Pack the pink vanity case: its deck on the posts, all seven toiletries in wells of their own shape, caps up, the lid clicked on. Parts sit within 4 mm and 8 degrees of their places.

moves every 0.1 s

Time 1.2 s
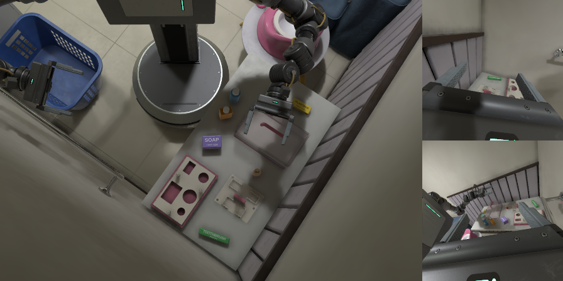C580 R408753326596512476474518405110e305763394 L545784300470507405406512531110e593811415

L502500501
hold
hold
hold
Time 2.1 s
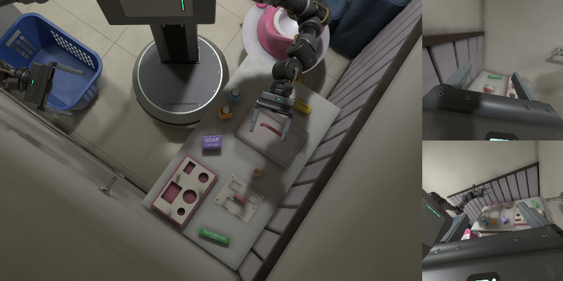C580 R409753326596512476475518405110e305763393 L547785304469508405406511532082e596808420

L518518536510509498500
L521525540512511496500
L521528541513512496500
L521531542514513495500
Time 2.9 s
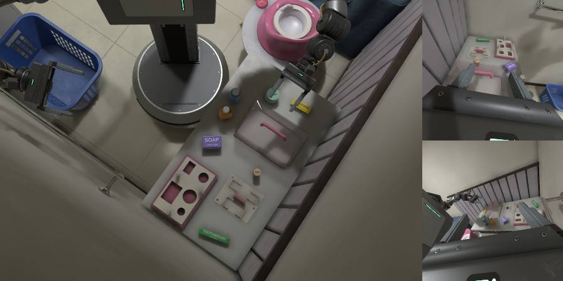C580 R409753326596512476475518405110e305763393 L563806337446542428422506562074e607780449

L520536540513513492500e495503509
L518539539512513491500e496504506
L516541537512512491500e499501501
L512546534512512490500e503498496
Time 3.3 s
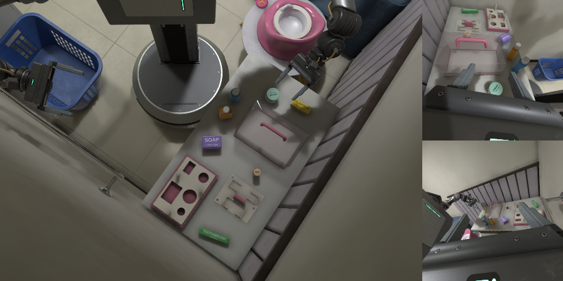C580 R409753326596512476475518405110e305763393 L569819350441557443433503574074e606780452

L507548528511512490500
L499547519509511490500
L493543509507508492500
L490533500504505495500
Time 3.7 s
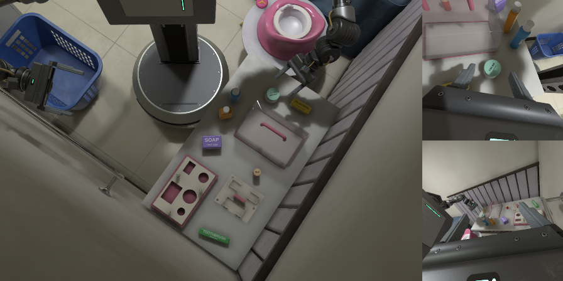C580 R409753326596512476474518405110e305763393 L570839360442572463446500584074e608779447

L490524497
L494513497
L497505499500500499500
hold
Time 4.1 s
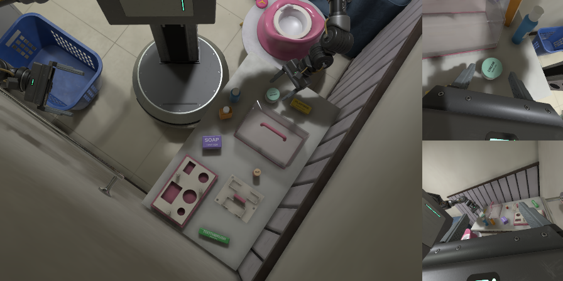C580 R409753326596512476474518405110e305763393 L567846359443574465448500585074e609781444

hold
hold
L497503498
L494507496
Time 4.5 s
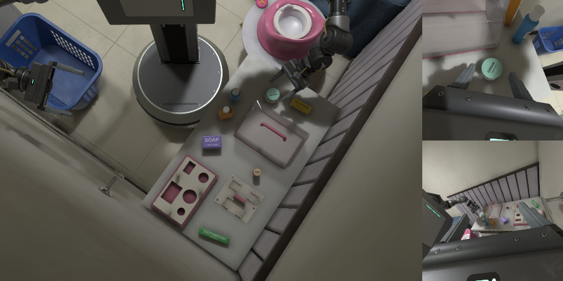C580 R409753326596512476475518405110e305763393 L566847359443574465448500585074e609781443

L492512494
L491515494
L492514495
L494510497
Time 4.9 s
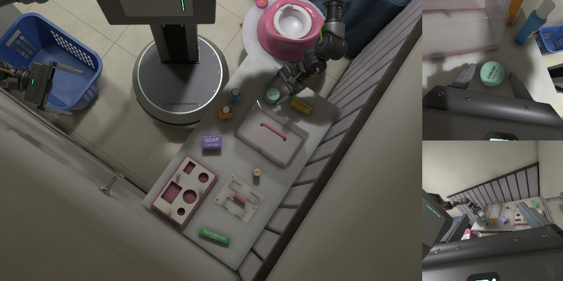C580 R409753326596512476474518405110e305763393 L563852357443574465448500585074e608785441

L497505499
hold
hold
L500500500500500500460
L500500500500500500460
L500500500500500500460
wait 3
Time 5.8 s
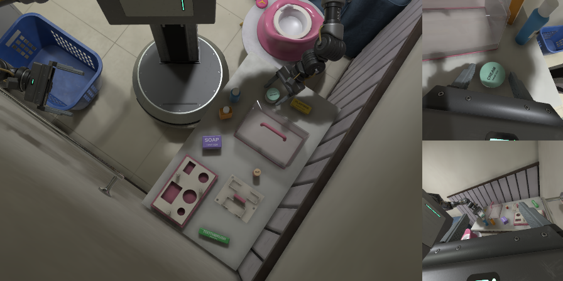C580 R409753326596512476475518405110e305763393 L563853356443574465447500585074e607786440

hold
L500500500500500500460
L500500500500500500490
L500500500500500500490
L500500500500500500490
Le494509503
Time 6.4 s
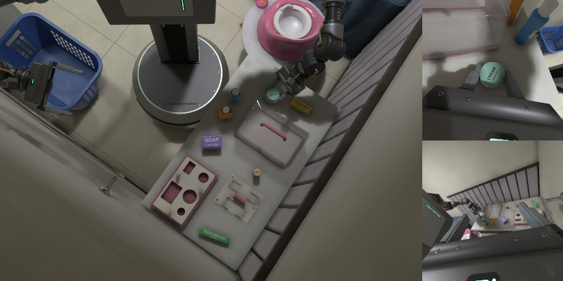C580 R409753326596512476475518405110e305763393 L563853356443574465447500585051e607786440

Le489517504
L500499500e488519504
L500489500e495508502
L500476499
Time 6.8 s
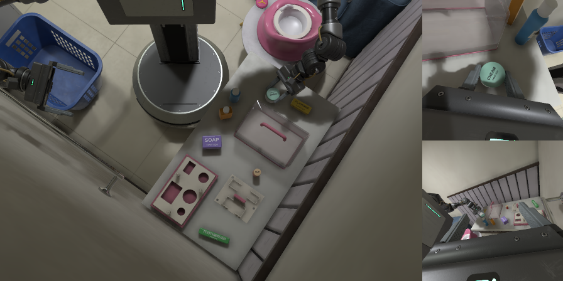C580 R409753326596512476475518405110e305763393 L563852357443574465447500585051e604792441

L498463497500499500500
L496454495
L491450490500497501500
L487449483500496501500
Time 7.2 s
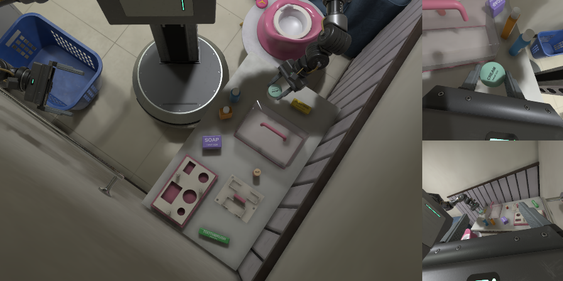C580 R409753326596512476475518405110e305763393 L561834354444574464445500584051e608785440

L481455476500495500500
L475460469499495500500e515484460
L471471464499495501500e513484453
L470480463500496501500e512481449
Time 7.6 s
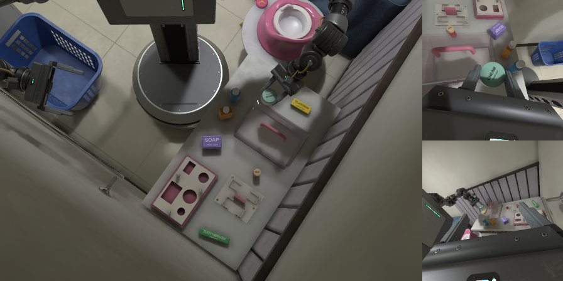C580 R409753326596512476474518405110e305763393 L554820345447575460440500580051e614778425

L472487466500496501500
L475491469500496500500
L477495470499496500500e495507457
L475497468499496501500
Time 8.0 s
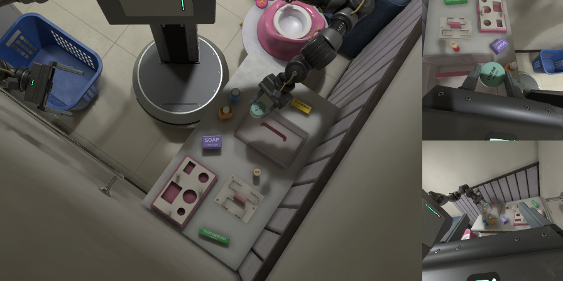C580 R409753326596512476474518405110e305763393 L542815330449574457436500576051e616775406

L470500462500496501500e477529444
L465501457500496500500e474521437
L463502455500495499500e474508437
L463504455500495500500e473504443
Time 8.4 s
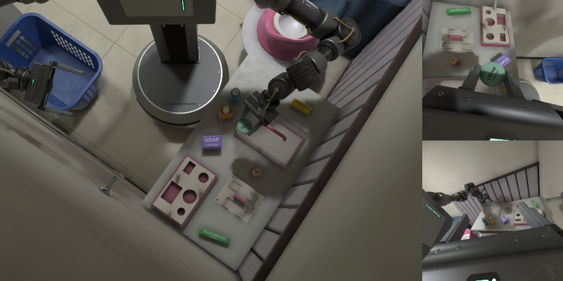C580 R409753326596512476474518405110e305763393 L529816313451574454431500572051e606783382

L463505456500495500500e471503448
L464507456499495500500e467507453
L465508456499494500500
L465510456500494500500
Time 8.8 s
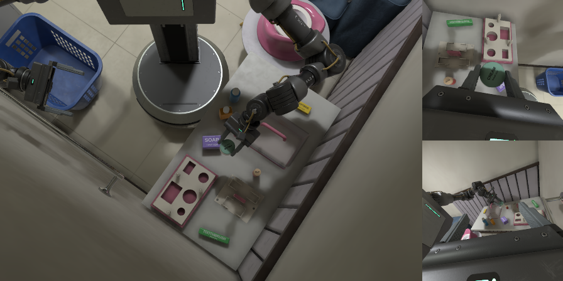C580 R409753326596512476474518405110e305763393 L515818296455574451426500568051e594786362

L464510456500495500500
L464511456499495500500
L465512457499495500500
L465513457500494501500
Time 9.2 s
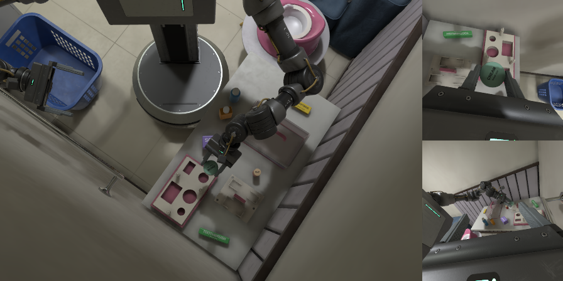C580 R409753326596512476474518405110e305763393 L500823278458574448422500562051e576790349

L466513457500494501500
L468515459499495500500
L471516463499496500500
L478517472
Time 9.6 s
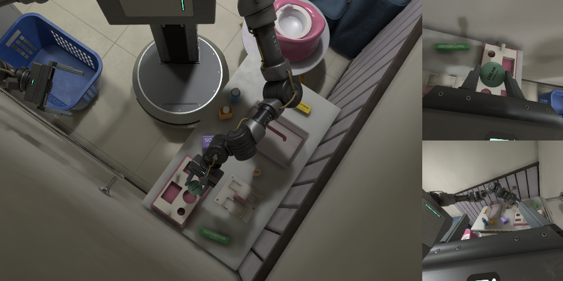C580 R409753326596512476474518405110e305763393 L487829261462574445418500557051e560791339

L485518481
L492515489
L498509495
L500503499
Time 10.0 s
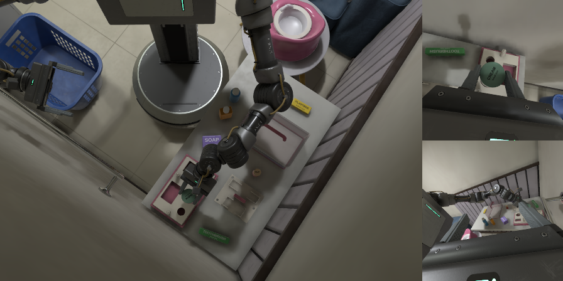C580 R409753326596512476474518405110e305763393 L483834255462574445418500557051e554792338

hold
hold
L500508500
L500517500499500500500
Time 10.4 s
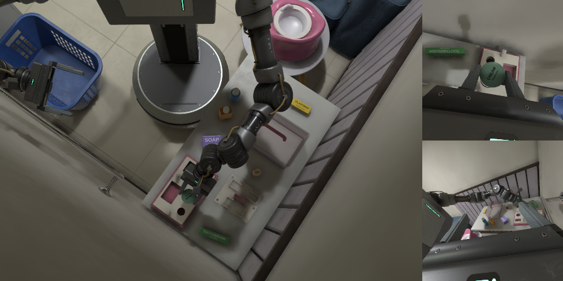C580 R409753326596512476475518405110e305763393 L483835255462574444417500556051e554792338

L500523501
L500521501
L500516501
L500512500
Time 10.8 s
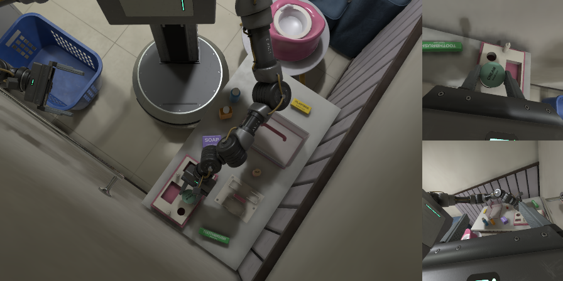C580 R409753326596512476475518405110e305763393 L483843255462574444418500557051e553796340

L500509500
L500508500
L501507501
L501508500
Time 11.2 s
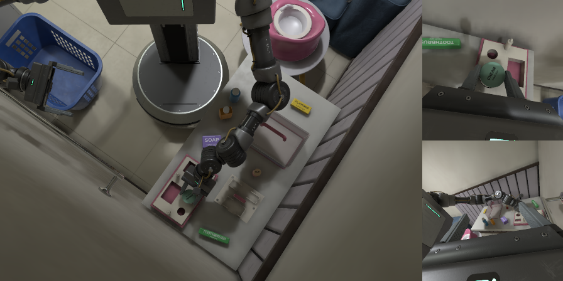C580 R409753326596512476475518405110e305763393 L483847255462574444417501556051e553797341

L501508500
L500509500
L500507500
L500506501
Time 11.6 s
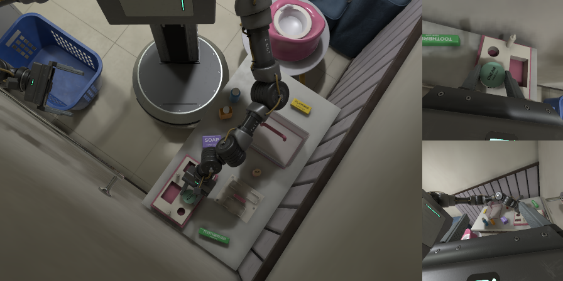C580 R409753326596512476475518405110e305763393 L483851255462574444417501556051e552798342

hold
hold
L500502501500500500515
hold
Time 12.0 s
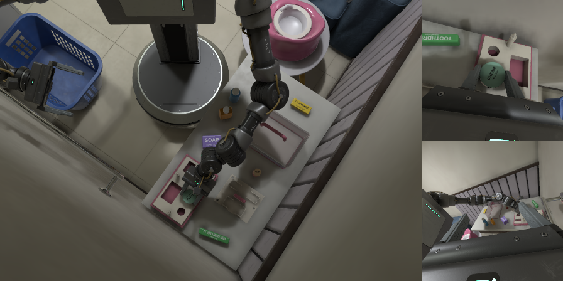C580 R409753326596512476475518405110e305763393 L483851255462573444417501556051e552799342

hold
hold
L500497500
L502486503
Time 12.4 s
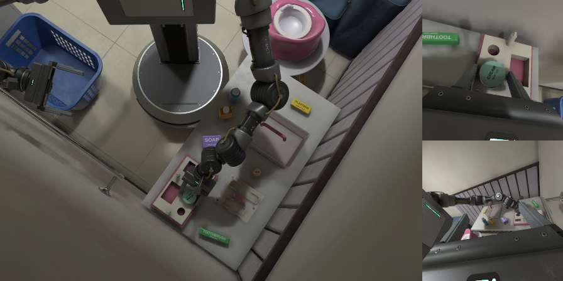C580 R409753326596512476475518405110e305763393 L483851256462574444417501556066e552799342

L506475506500499500500
L515472509500494500500
L521477512500489501500e517503509
L524486512500485501500
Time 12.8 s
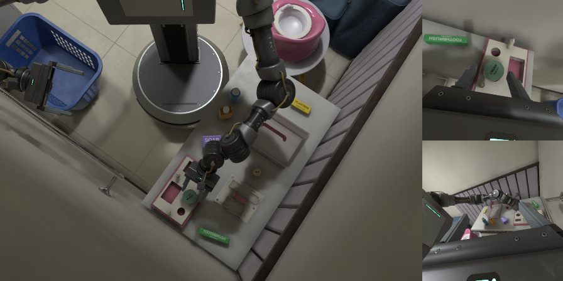C580 R409753326596512476475518405110e305763393 L488842259466573441413500550066e558798344

L523493510500482500500
L523497508500480500500
L523498508500479500500
L524498508500480500500
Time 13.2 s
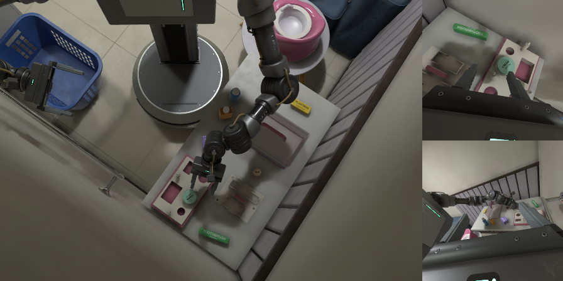C580 R409753326596512476475518405110e305763393 L496840262480573435404500529066e561801348

L524499509499480500500
L524500509499480500500
L524500509500480500500
L523499509500480500500
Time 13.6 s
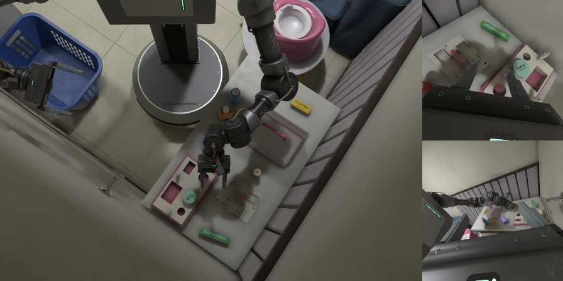C580 R409753326596512476475518405110e305763393 L507839267501572431400500498066e561805351

L523500510500480499500
L523500510499480499500
L524500510499480500500
L524500510500480500500
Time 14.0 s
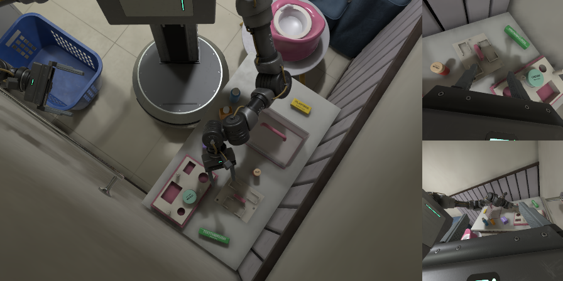C580 R409753326596512476475518405110e305763393 L516839271520572433404500471066e557811355

L524501511500479500500
L524501511500479499500
L524501511499480499500
L523502511500480499500
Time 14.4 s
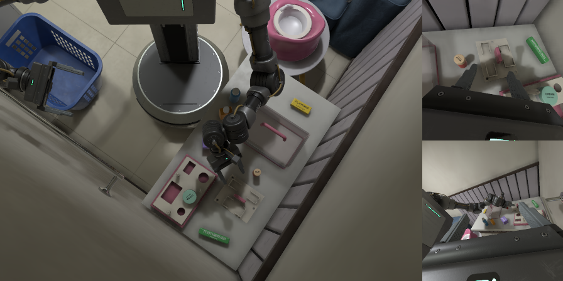C580 R409753326596512476475518405110e305763393 L526839275538572442416500445066e553815359

L523502511500480499500
L523502510500480500500
L524502510499480499500
L524504510499480499500
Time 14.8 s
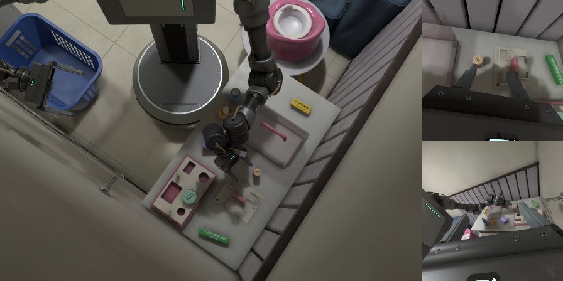C580 R409753326596512476475518405110e305763393 L534840279551572453432500426066e552817360

L524507509499481499500
L523511505500486500500
L520513501500491500500
L512509499
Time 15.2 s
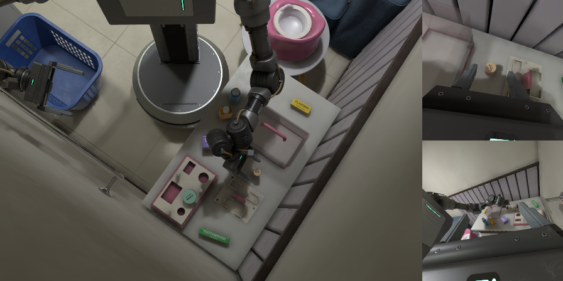C580 R409753326596512476475518405110e305763393 L544844282562571466452500412066e554816360

hold
hold
hold
hold
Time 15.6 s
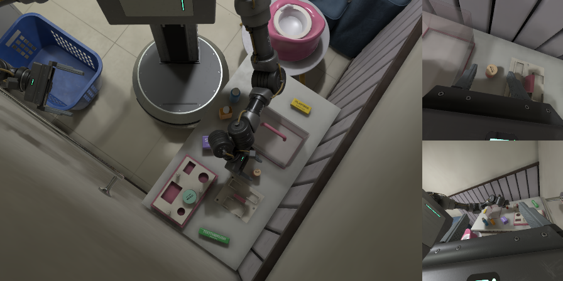C580 R409753326596512476475518405110e305763393 L545845282562571466453500412066e555815360

L502503499500500500484
L505507498
L508511497
L508513496
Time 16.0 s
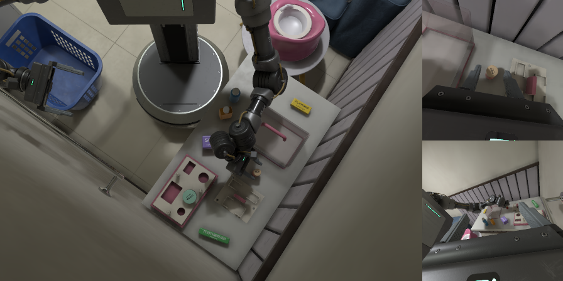C580 R409753326596512476475518405110e305763393 L547847281562571466453500412050e556815359

L507511496
L506508497
hold
L501502500
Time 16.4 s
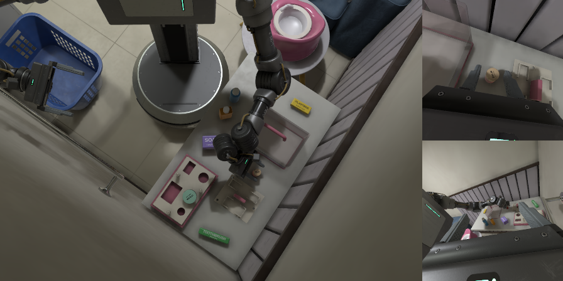C580 R409753326596512476475518405110e305763393 L549851280562571466453500412050e558813359

hold
L500500500
hold
L500500500501500500460
L500500500501500500460
L500500500500500500460
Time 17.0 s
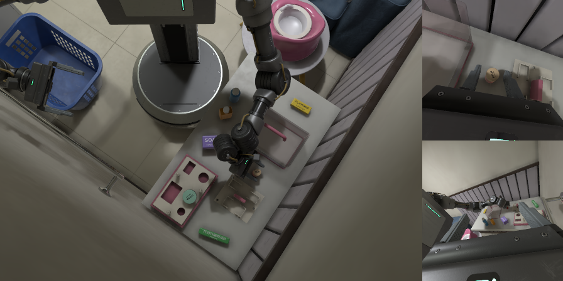C580 R409753326596512476475518405110e305763393 L549851280562571467453500412050e558813359

L500499500500500500460
L500499500500500500471
hold
L499494500
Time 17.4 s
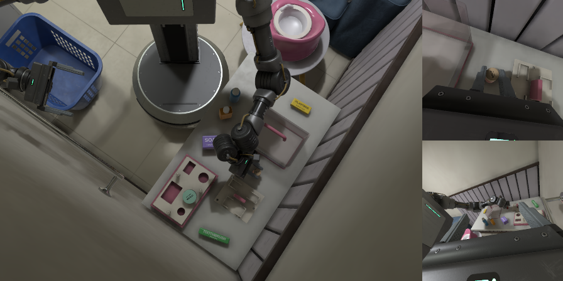C580 R409753326596512476475518405110e305763393 L549851280562571467453500412027e558813358

L498483499
L490474495500503500500
L477470488500509500500
L462473480500514500500
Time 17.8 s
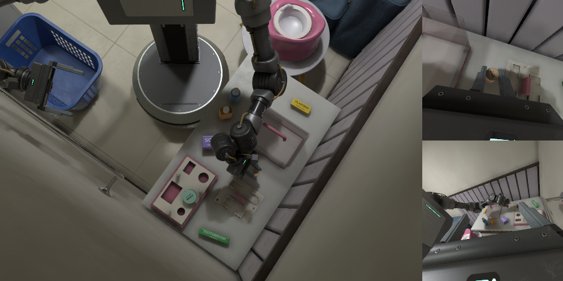C580 R409753326596512476475518405110e305763393 L545842277560571464448500415027e554814357

L454477475500517499500
L448482472500519500500
L447485472499520500500
L446487472499520500500
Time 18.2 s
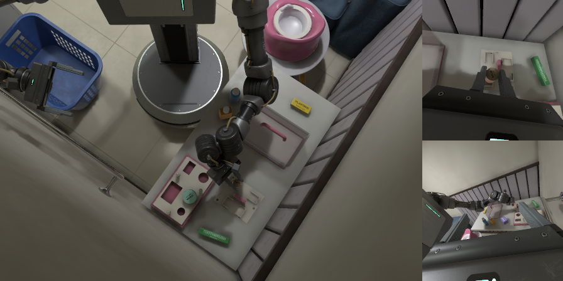C580 R409753326596512476474518405110e305763393 L526835266550571450429501430027e546809348

L447489473500520500500
L446490473501520501500
L446491473500520501500
L445492473500520501500
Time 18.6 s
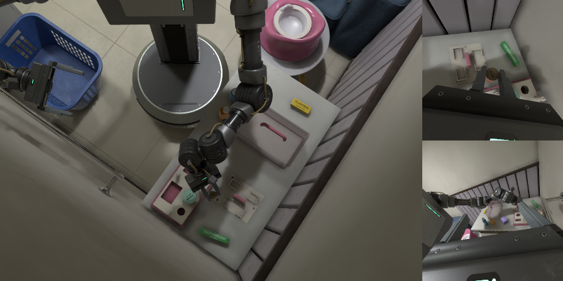C580 R409753326596512476474518405110e305763393 L504831255534571438412501452027e538799338

L446493473500520500500e481471479
L448495475500518500500
L453499477500516501500
L463504482500512501500
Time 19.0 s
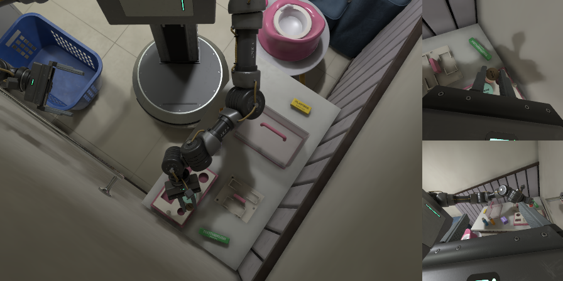C580 R409753326596512476474518405110e305763393 L486829246520571432404501472027e529787331

L475510488500507501500
L487511494
L496507497
L499502499
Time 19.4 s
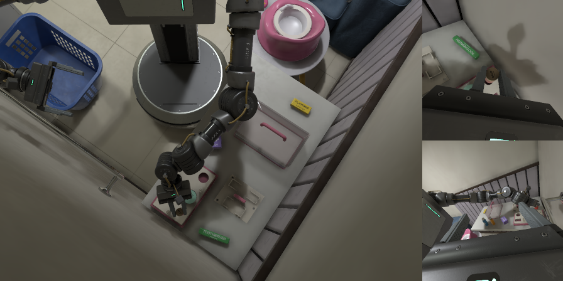C580 R409753326596512476475518405110e305763393 L477832241514571431402501481027e524784329

hold
L500500501
L500501501
L500509500499500500500
L500517500
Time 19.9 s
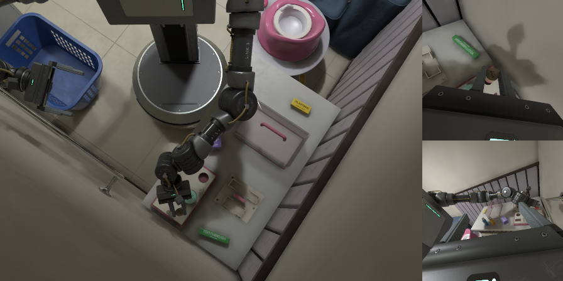C580 R409753326596512476475518405110e305763393 L476833241514571431402500481027e524785329

L501522501
L501521501
L500518501
L500514500
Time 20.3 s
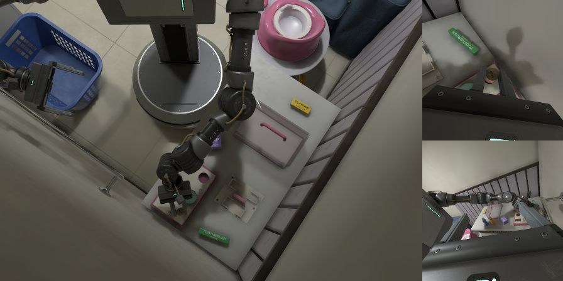C580 R409753326596512476475518405110e305763393 L477841241514570430402500481027e523787330

L500510500
L501508500
L500507500
L500508500
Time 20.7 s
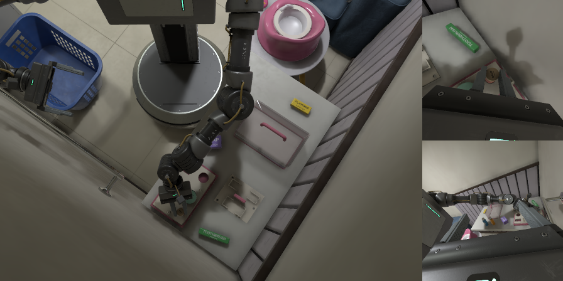C580 R409753326596512476475518405110e305763393 L477846241514570430402500481027e522787331

L500509500
L500509500
L500507501
L500505501
